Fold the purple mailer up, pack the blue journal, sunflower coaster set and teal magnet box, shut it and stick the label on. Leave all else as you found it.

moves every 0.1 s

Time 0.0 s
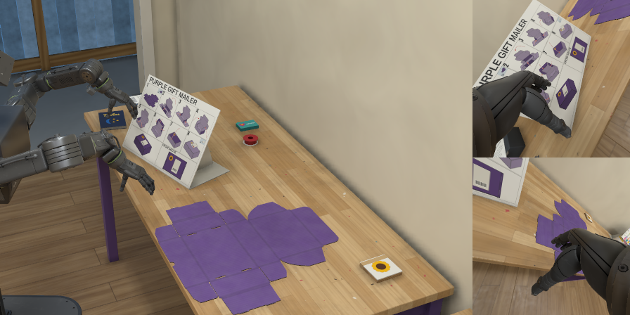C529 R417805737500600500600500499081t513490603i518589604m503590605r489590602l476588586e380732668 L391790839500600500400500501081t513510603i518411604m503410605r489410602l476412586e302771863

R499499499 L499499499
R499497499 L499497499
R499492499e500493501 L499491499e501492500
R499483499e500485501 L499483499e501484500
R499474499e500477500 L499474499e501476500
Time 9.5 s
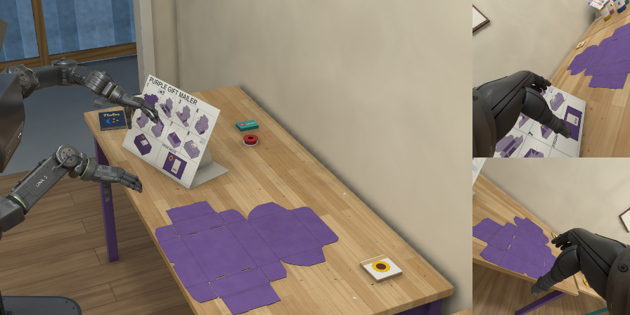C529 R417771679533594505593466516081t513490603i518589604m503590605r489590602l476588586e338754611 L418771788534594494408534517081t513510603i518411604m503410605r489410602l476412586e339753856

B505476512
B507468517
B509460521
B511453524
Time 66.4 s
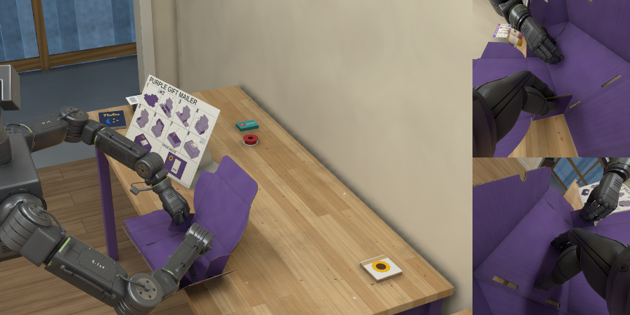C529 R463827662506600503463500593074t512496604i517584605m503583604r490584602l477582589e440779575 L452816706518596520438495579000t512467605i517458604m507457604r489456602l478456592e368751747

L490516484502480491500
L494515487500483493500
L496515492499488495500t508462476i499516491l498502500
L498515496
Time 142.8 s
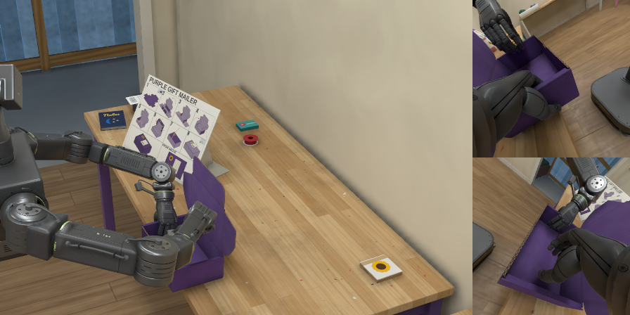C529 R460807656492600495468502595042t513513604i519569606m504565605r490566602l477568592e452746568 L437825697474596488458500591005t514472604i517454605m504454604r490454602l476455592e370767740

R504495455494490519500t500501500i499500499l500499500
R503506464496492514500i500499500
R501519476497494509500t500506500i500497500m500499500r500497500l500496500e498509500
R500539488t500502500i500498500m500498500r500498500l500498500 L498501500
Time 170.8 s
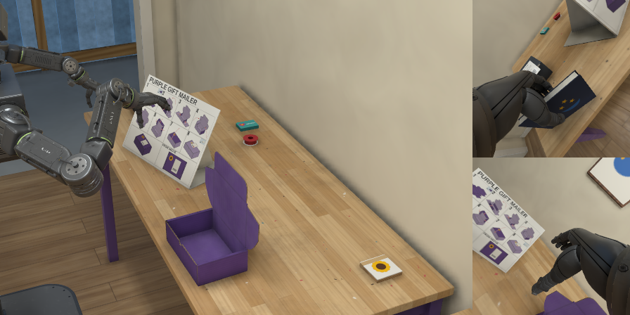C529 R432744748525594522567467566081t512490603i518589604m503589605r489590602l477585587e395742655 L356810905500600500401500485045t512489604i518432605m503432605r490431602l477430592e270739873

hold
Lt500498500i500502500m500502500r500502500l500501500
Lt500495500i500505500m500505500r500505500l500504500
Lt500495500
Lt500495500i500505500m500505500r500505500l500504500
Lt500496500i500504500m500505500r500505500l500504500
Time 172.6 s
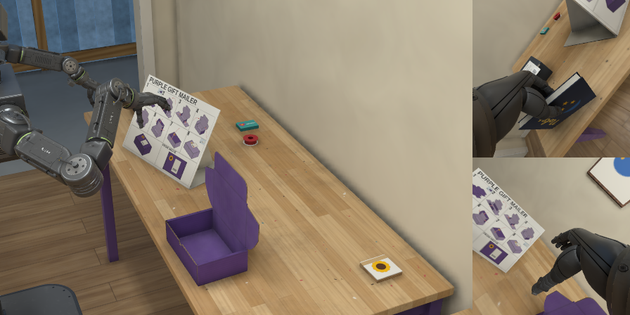C529 R432744748525594522567467566081t512490603i518589604m503589605r489590602l477585587e395742655 L356810905500600500401500485012t513476605i518451605m503451605r489453603l477451592e270739873

Li500505500r500499499
Lt501488497i499503499m500502500r500501500l501500499
Lt502476492i499507496m500505498r500502499
Lt503468486i499512493m500507497r500503499
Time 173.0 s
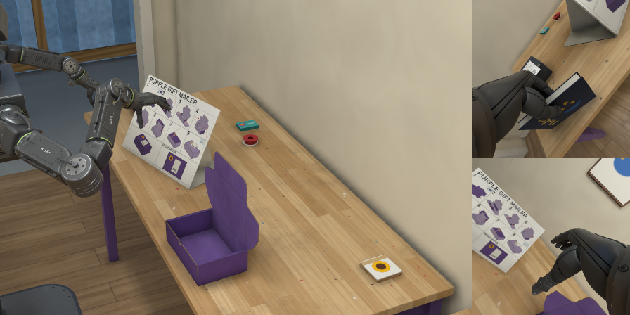C529 R432744748525594522567467566081t512490603i518589604m503589605r489590602l477585587e395742655 L356810905500600500401500485010t513474605i518451606m503451605r489452602l477453592e270739873

Lt503471487i499515493r501504499l500502500
L499498499t502474488i499517493m501507497l500501500
L499490499l500502500
L499479499r500504498l501502499
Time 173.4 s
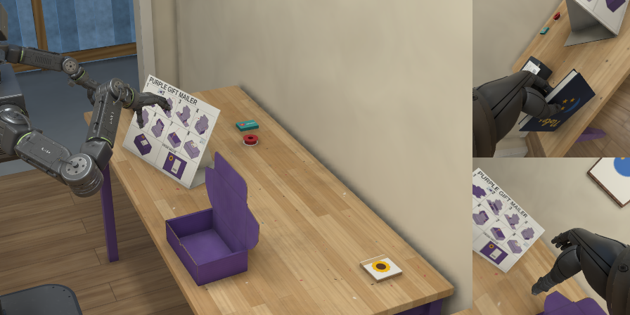C529 R432744748525594522567467566081t512490603i518589604m503589605r489590602l477585587e395742655 L356809905500600500401500485008t514472604i521451605m504451605r490452602l477454592e270739873

L500470498
L500465497
L502465495
L504465492500499499500
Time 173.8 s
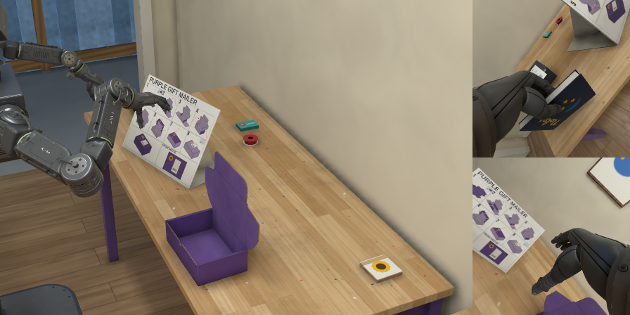C529 R432744748525594522567467566081t512490603i518589604m503589605r489590602l477585587e395742655 L356800904500600500401500485009t514473604i521452605m504452604r490453602l478455591e268736872

L507466488500499498500
L509466484500499498500
L512467479500498497500
L515467475501498497500
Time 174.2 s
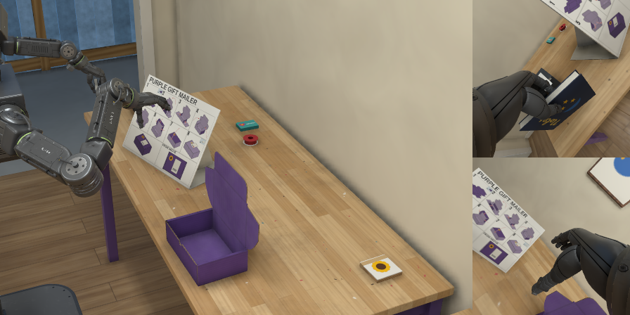C529 R432744748525594522567467566081t512490603i518589604m503589605r489590602l477585587e395742655 L359790900502600500401502484009t514473604i521452605m504452604r490453602l478455591e267733872

L517469470501497496500
L520469467501497496500
L522470463501497495500i495516492
L525470459501497494500
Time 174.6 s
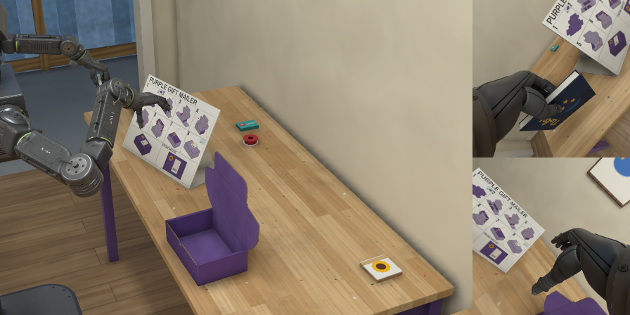C529 R432744748525594522567467566081t512490603i518589604m503589605r489590602l477585587e395742655 L365781891506600502402506481008t514473604i520451605m504452604r490453602l477455591e267733872

L527471454501496494500
L530471451501496493500
L532473448501495493500t500474489r500501500l499499500
L533474446501495493500e535520507
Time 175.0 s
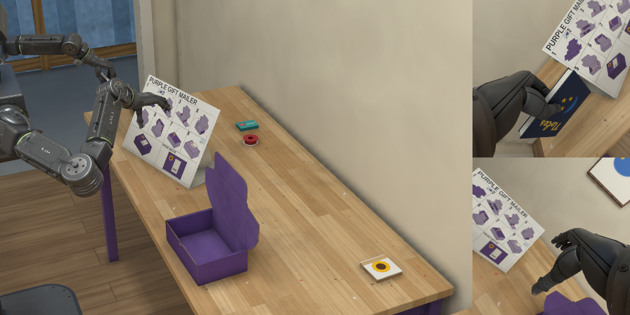C529 R432744748525594522567467566081t512490603i518589604m503589605r489590602l477585587e395742655 L375773877512599503403512477008t514472604i514450605m504452604r490455601l478456591e272736873

L526479457501496494500
L516486472
hold
hold
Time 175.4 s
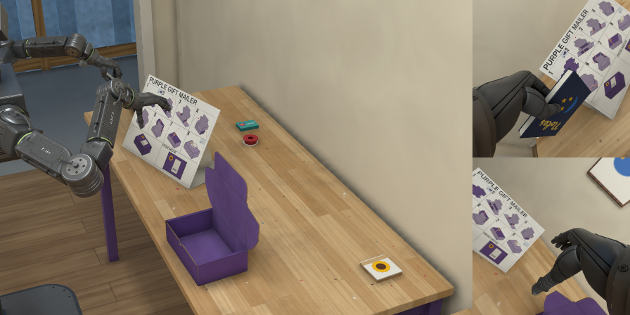C529 R433744748524594522567467566081t512490603i518589604m503589605r489590602l477585587e395742655 L382768867516599505405517474008t514472604i514450605m504452604r489455601l477455591e279740875

Lt499474488i503518492m500506497
hold
hold
B500497500
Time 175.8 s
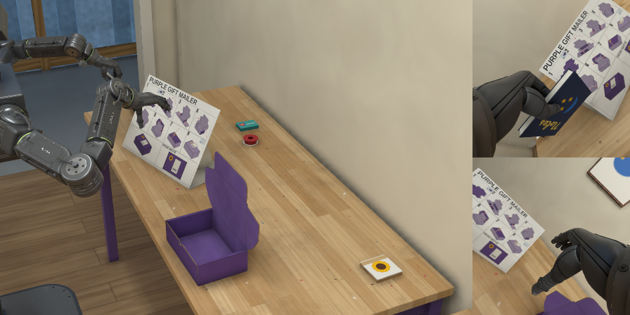C529 R432744748525594522567467566081t512490603i518589604m503589605r489590602l477585587e395742655 L382768867517598505405517474008t513472604i514450605m503452604r489455601l477455591e279740875

B500491501
B499482501
B499474501
Lt499474488i503519491 B499466502
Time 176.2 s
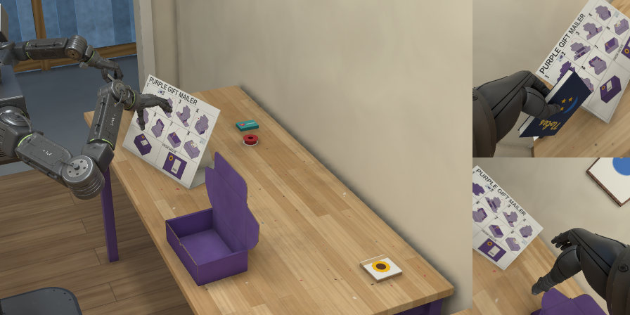C529 R434744745525594522567467566081t512490603i518589604m503589605r489590602l477585587e397742648 L383768863517598504405517473008t513472604i514450605m503452604r489455601l477455591e282740869

B499459503
B499452503
Li500518493 B499446503
B499441503
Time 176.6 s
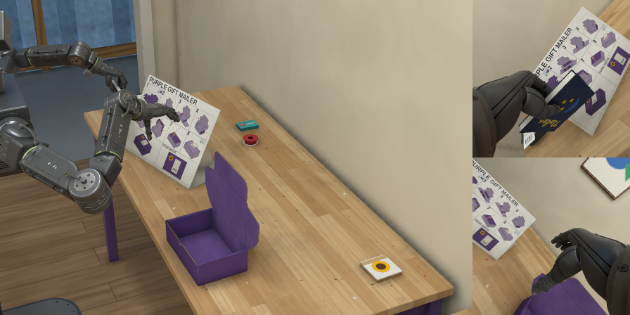C529 R442744726524594523567467567081t512490603i518589604m503589605r489590602l477585587e406742632 L390768844517598505405517473008t512472604i517451605m504452604r489453602l477454591e288740851

B498436503
B498433504
B498430504
B498428504
